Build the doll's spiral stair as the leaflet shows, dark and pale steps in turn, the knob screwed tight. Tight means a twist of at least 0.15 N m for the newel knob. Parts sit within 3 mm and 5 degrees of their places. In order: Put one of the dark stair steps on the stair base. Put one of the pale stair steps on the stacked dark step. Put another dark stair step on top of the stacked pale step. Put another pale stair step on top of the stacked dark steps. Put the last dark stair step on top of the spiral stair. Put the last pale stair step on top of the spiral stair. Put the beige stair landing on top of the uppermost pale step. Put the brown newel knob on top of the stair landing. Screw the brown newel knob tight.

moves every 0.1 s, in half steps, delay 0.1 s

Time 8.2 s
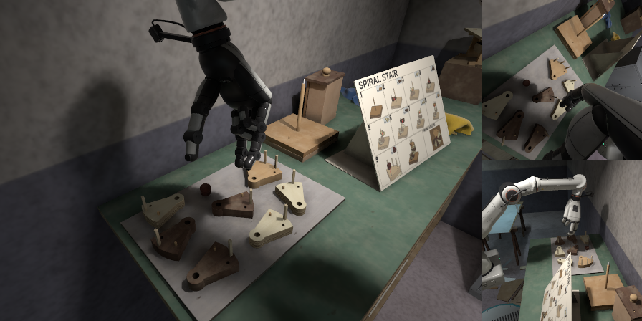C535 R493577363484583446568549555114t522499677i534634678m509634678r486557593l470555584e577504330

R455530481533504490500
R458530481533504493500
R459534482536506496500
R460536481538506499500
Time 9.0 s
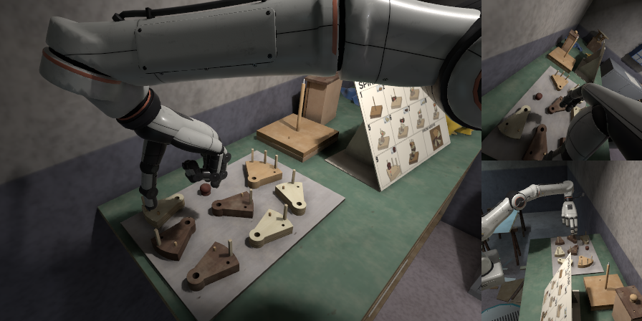C535 R474593358490600498576509564114t522499677i534634678m509634678r486557594l470555584e561521314

R474552485534502513500
R484556487530500514500
R494552492523500515500
R500532497513500510500
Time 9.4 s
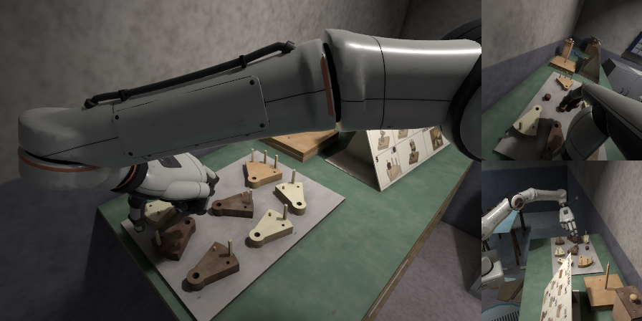C535 R468604356482596523577499564114t522499677i534634678m509634678r486557594l470555584e558524307

R504510499
hold
R504498502
hold
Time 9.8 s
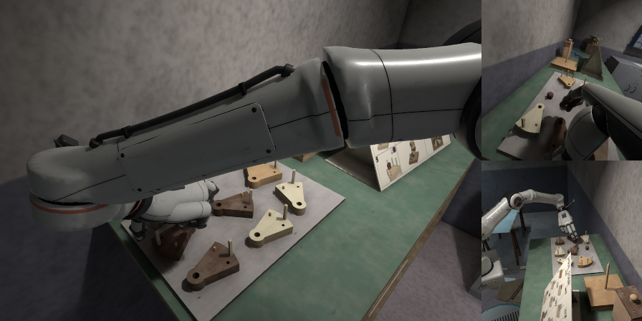C535 R467608355478593529577498564114t522499677i534634678m509634678r486557594l470555584e559523305

hold
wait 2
R504498502
R506496500
hold
